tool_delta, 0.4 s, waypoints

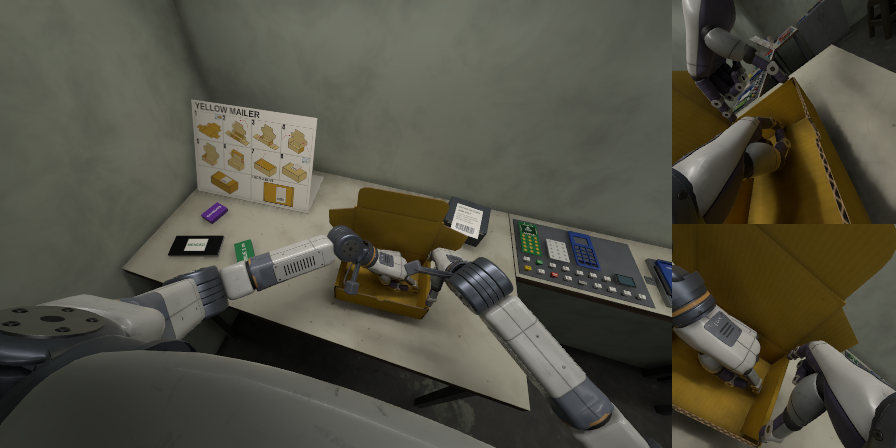R 234 587 289, -5 100 1, 24 0 97, 74, tips 15 -14 122, 15 107 123, 7 44 74, -10 40 66, -22 39 59. L 163 673 311, 21 98 -2, -97 21 10, 0, tips 32 -78 94, 28 -104 123, 5 -40 64, -10 -38 59, -22 -37 54. Head 18 52. Camera 1533, 0 79 62, 100 0 0

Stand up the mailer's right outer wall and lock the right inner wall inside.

R498500520500500500485t505505502i504499501m500500500r500500500l501500500 L502490504499501501501t500500500i507469482m500500500r500500500l500500500
